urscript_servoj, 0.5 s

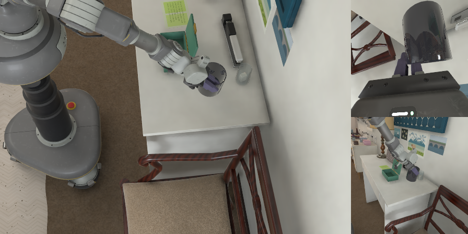R joints 46 68 33 88 33 -17 -59, 689 -254 140, 67 -16 -72, 30 95 8, 14. Torso joints 265. Camera 446 -1078 1487, 6 47 -88, 99 -11 1
servoj([0.8076, 1.1826, 0.5789, 1.5431, 0.5696, -0.2971, -1.0356])
rq_move(217)
set_torso([0.265])

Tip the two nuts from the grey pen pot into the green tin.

servoj([0.4496, 0.9420, 0.0149, 1.6749, 1.0242, 0.2222, -0.8664])
rq_move(255)
